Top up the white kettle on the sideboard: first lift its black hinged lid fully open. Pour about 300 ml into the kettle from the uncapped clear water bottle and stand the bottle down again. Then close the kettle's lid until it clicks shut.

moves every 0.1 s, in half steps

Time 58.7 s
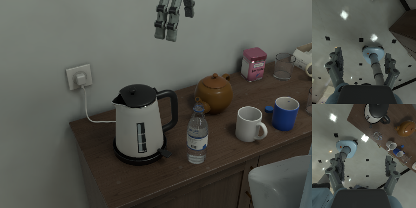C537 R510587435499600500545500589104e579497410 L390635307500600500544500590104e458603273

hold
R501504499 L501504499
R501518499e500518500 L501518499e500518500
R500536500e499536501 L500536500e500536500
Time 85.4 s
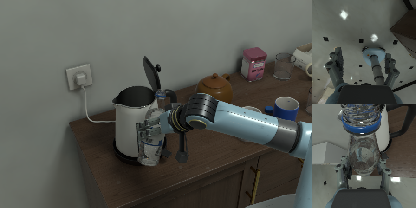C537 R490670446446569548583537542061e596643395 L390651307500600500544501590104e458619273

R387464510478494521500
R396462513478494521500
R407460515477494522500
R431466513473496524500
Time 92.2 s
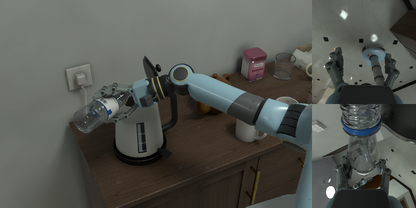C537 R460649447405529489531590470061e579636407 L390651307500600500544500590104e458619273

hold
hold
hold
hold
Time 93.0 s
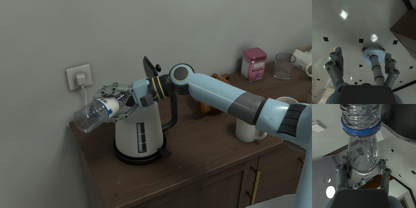C537 R460649447405530489532590470061e579636407 L390651307500600500544500590104e458619273

R500518497523500486500
R500520500530500482500
R501520501532500480500
R501518501532500480500
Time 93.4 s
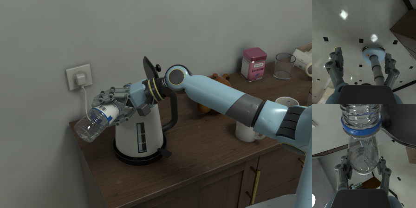C537 R460654447410543496543590489061e578637406 L390651307500600500544500590104e458619273

R504516504532500480500
R507516507532500480500
R507516510532500480500
R509516511532500480500
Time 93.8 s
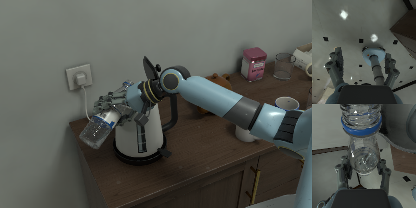C537 R461658448417555508556583509061e577639404 L390651307500600500544500590104e458619273

R509512514533500482500
R509510514533500482500
R509508505532500480500
R510508495533500479500
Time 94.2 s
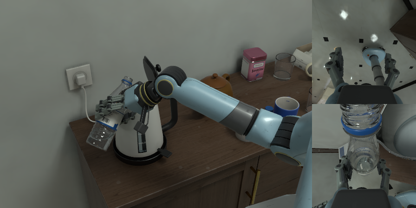C537 R463661451426563522567569528061e574641401 L390651307500600500544500590104e458619273

R528514487533502479500
R552522485530504479500
R581528482525504479500
R601530484520506481500
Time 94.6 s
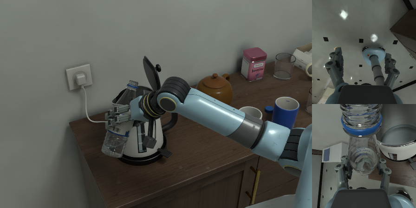C537 R473665448437567538577550540061e581645395 L390651307500600500544500590104e458619273

R611530485519506482500
R613528490522506482500
R613524492525506479500
R613522498527506479500
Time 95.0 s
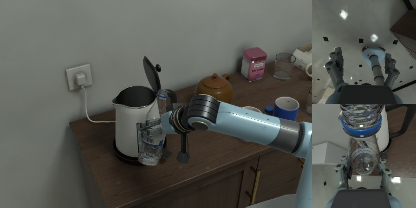C537 R496671446448568552585532543061e603641395 L390651307500600500544500590104e458619273

R611522507529506478500
R601524517530508479500
R577532538530510482500
R553544552529510483500
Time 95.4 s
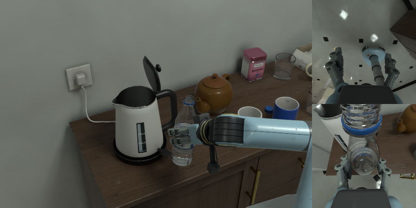C537 R517677450461561569590509543061e617635393 L391651307500600500544500590104e458619273

R532554543519508488500
R515558525510504493500
R506550508
R503538500
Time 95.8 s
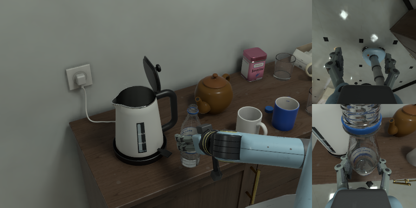C537 R521688456467556576592500540061e614641386 L391651307500600500544500590104e458619273

R501522499
R500510500
R500504500
hold
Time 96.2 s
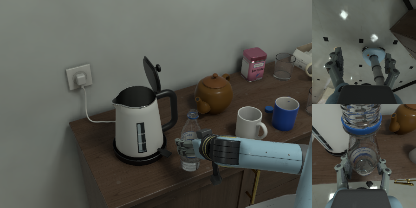C537 R521691456467556576592500540061e613643384 L391651307500600500544500590104e458619273

hold
hold
hold
hold
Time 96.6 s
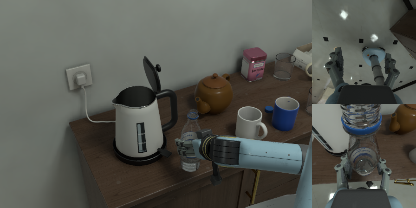C537 R521691456467556576592500540061e613643384 L391651307500600500544500590104e458619273

hold
R500498500500500500526
hold
hold
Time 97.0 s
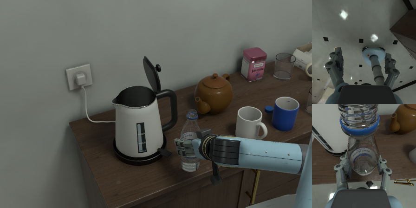C537 R521691456467556576592500540069e613643384 L391651307500600500544500590104e458619273

R501500499
hold
hold
hold
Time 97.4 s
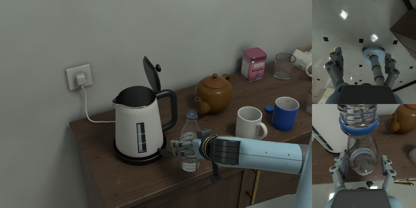C537 R521691456467556576592500540088e613643384 L391651307500600500544500590104e458619273

R502494491
R509486481
R517472464
R523462448
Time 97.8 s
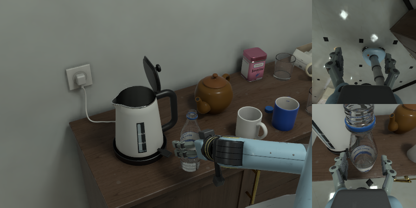C537 R523688452467556576592500540088e616641384 L390651307500600500544500590104e458619273

R528446437
R532434432499500499500
R526422456491500492500
R518412492484502482500
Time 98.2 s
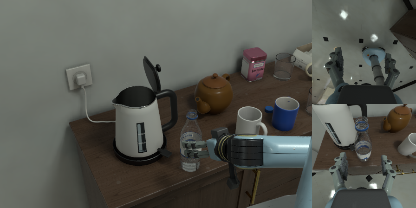C537 R529675440468559574592499540088e626631388 L391651307500600500544500590104e458619273

R509410517479506475500
R508412527479514473500
R507420528478522477500
R507430528475528485500
